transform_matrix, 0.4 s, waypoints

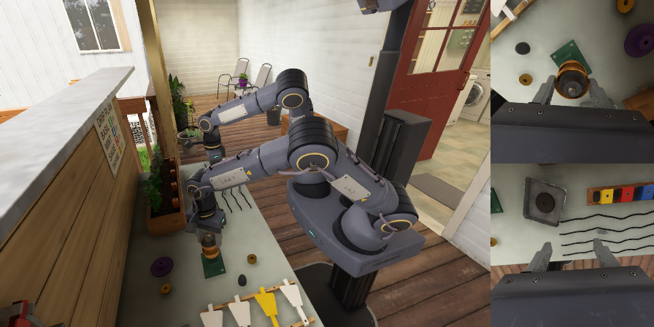R 452 -255 190, 0 0 -100, -1 -100 0, 71. L 535 14 113, 0 0 -100, 79 -62 0, 56. Base. Camera 568 536 690, -26 -83 -50, -95 31 -3
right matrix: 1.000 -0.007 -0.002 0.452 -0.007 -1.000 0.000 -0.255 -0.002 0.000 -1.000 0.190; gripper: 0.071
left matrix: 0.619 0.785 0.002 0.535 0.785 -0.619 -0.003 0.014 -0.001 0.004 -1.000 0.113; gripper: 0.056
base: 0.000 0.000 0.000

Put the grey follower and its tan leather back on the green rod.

right matrix: 1.000 -0.007 -0.002 0.452 -0.007 -1.000 -0.002 -0.255 -0.002 0.002 -1.000 0.190
left matrix: 0.619 0.786 0.004 0.535 0.786 -0.619 -0.004 0.014 -0.001 0.005 -1.000 0.109; gripper: 0.071
